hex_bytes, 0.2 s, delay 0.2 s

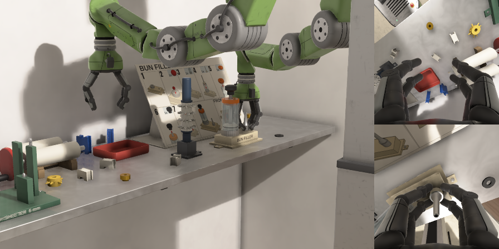R 201 414 1971, 0 100 0, 93 0 37, 13, tips 18 -14 146, 18 15 147, -18 15 147, -18 -15 147. L -223 272 1590, 0 100 0, -96 0 -27, 60, tips 18 38 147, 18 -38 147, -18 -37 147, -18 37 147. Base. Camera 466, 0 20 98, 100 0 0

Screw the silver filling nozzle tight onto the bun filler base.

800800800800800800ED08008178008007CE8008007DC80080082980180080080080080080084C800800800800800800800800800800800800800800800
